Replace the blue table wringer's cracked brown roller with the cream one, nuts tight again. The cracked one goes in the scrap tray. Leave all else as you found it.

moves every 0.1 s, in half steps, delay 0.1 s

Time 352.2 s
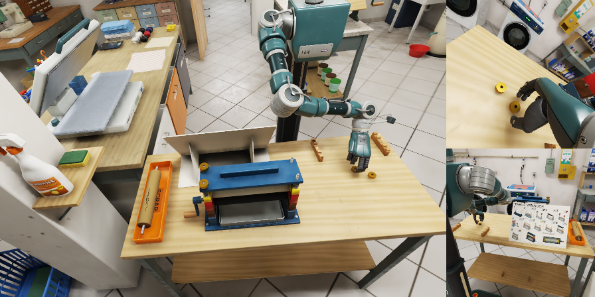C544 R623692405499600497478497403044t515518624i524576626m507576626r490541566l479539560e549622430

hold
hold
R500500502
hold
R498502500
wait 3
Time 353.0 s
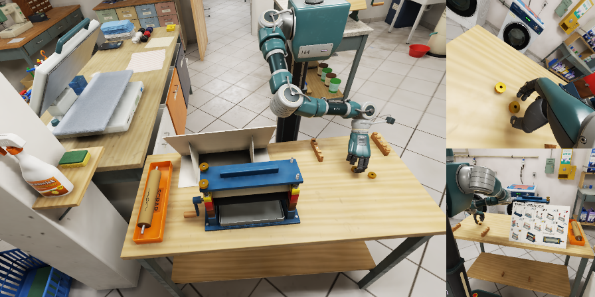C544 R622693405499600497478497402044t515518624i524576626m507576626r490541566l479539560e548622430

R502512500
R502524498
R502530498
R500522498t500503500i500496500m500496500e499520513
R500512500t500509500i500491500m500491500
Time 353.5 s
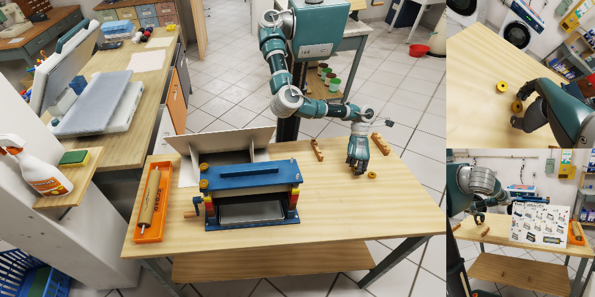C544 R622696405499600497478497403044t515518624i524576626m507576626r490541566l479539560e549624431

R500504502t500507500i500493500m500493500
Rt500506499i499497499m500497499r500500499l500500499
Rt501509498i499496499m500497498r500500497l501500497
R500502500m500496498
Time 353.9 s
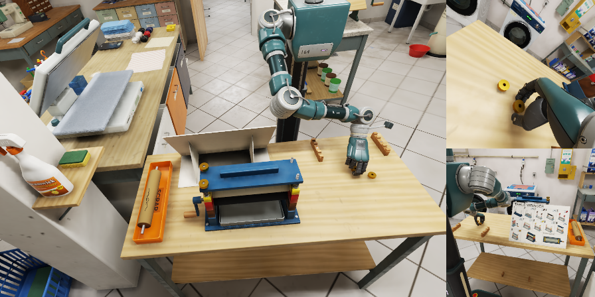C544 R622698405499600497478497402029t515524624i524568625m507569626r490541566l479539560e549626432

Rm500497499r500500497l501500497
Rr500500497l500500497
R500498502
R500484502r500500497l500501498
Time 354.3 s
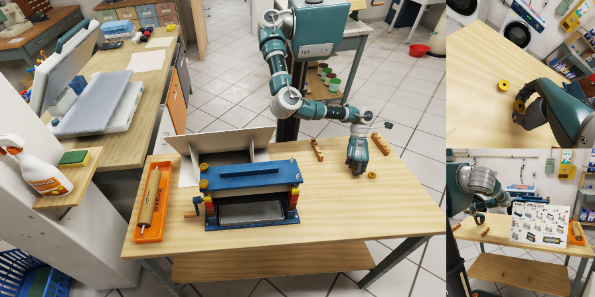C544 R622698404499600497478497402024t515528624i523567625m507567624r490540562l479539556e549626432

R500468502t500505499
R498448500r500501498l500501498
R493434497
R477420486500502500500e468458476
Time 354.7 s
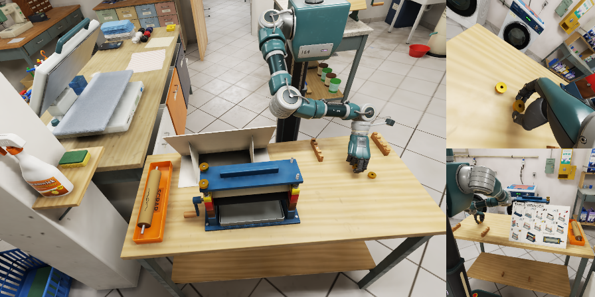C544 R622693404499600497478497402024t515528624i523567625m507567624r490541559l479540553e547624431

R456412474500506500500i500497499r499501499l500501499e452450475
R433412461500508500500e434448479
R421416453502508500500e421448486
R414420450502508500500e418448490
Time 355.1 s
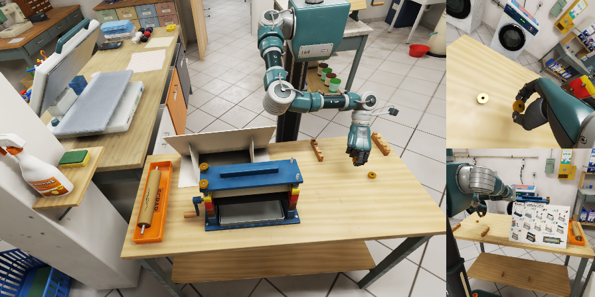C544 R614676399499600497475497403024t515528624i523567625m507567624r490542557l478541552e538615426

R414420450500508500500e420448496
R414420450500508502500e423448502
R414420448500508502500e428450507
R414420448500510500500e433448510
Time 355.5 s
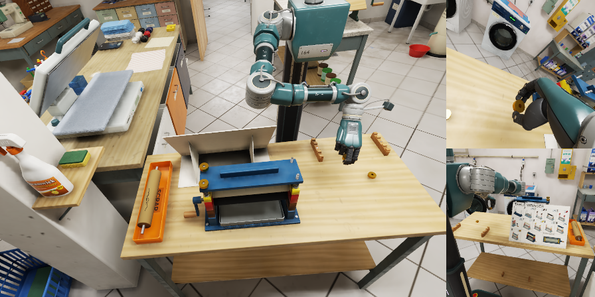C544 R598662390500600497470497404024t515528624i523567625m507567624r490542557l478541552e522605425

R414422450500510500500
R414420448500508500500
R414422448500508502500
R414424448498510502500
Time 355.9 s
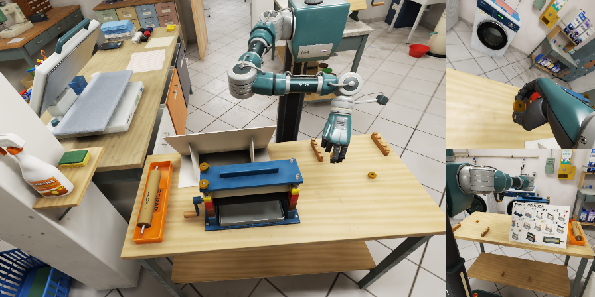C544 R581646380500600498464498407024t515528624i523567625m507567624r490542557l478541552e508595428

R412432449498510502500
R407446446498508500500e456468523
R402464443500508500500e458478525
R404482442500508500500e468488521
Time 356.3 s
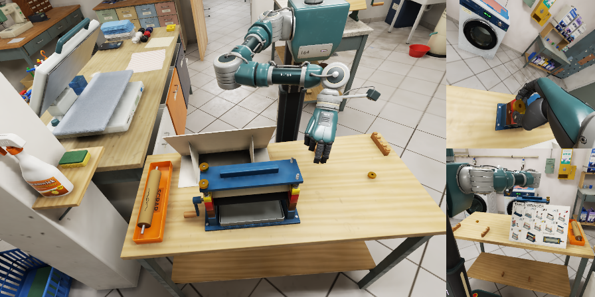C544 R560630367499600498458497409024t515528624i523567625m507567624r490542557l478541552e498588433

R414494448500508500500e471496520
R439506464
R465512481
R489510494498502502500
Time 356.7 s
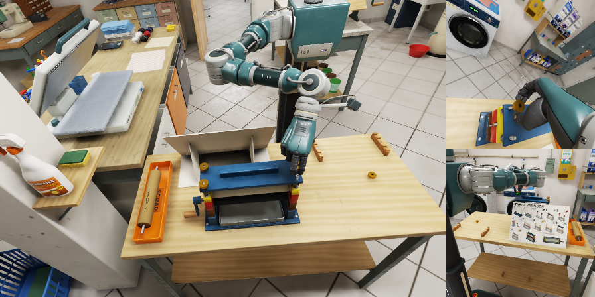C544 R542629357499600498454498411024t515528624i523567625m507567624r490542557l478541552e493586437

hold
hold
hold
hold
